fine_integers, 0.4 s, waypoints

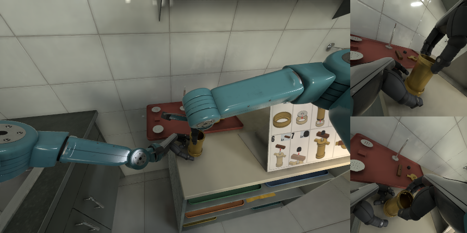R 479 -151 99, 0 2 -100, 81 -59 -1, 49, tips 13 14 124, 24 78 125, 7 79 125. L 482 -134 19, -24 -88 -42, -96 26 -1, 50, tips 15 -2 125, 15 -91 125, 6 -44 74. Base. Head -10 40. Camera 183 -15 455, 75 -13 -64, -17 -98 0
47946,-15131,9906,-27863,-14182,-60,4899,1319,1446,12422,2412,7823,12515,675,7868,12508,48237,-13386,1856,12744,-16768,8244,5043,1482,-210,12467,1534,-9127,12531,633,-4379,7403,0,0,0,-1749,6987

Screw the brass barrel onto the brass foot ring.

47754,-15109,9406,-30457,-7607,-90,3443,1832,4711,11641,2186,6129,12211,634,6298,12120,47973,-14658,1276,12778,-16760,8250,5038,1479,-217,12469,1539,-9131,12529,634,-4380,7414,-4,4,0,-1743,6988
